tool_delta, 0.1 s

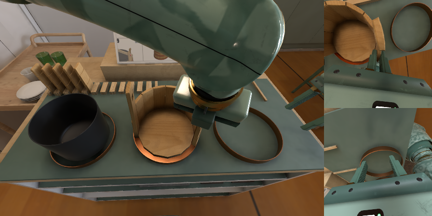R 385 309 219, -33 94 -1, 4 0 -100, 60. L 92 263 174, 14 96 23, 91 -3 -42, 9. Base. Camera 413, 0 78 62, 100 0 0

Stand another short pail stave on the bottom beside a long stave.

R500500500 L499499504500500500491 B500500500
